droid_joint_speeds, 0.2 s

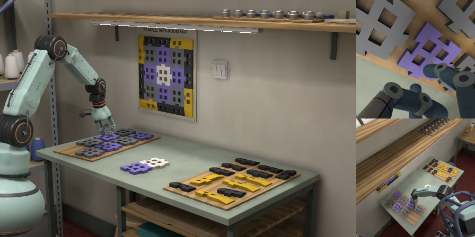R joints -8 21 100 -3 36 3, 523 71 91, 21 2 -98, 97 11 21, 31, tips 0 29 102, 18 10 147, -18 10 147. Torso joints 195. Base. Camera -1205 -1706 749, 77 59 -23, 61 -79 0

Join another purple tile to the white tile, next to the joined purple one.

[0.01, 0.02, -0.02, 0.02, 0.01, -0.02, 0.79, 0.000, 0.000, 0.000, 0.000, 0.000, 0.000, 0.000, 0.000, 0.000, 0.000, 0.083, 0.145, -0.19]
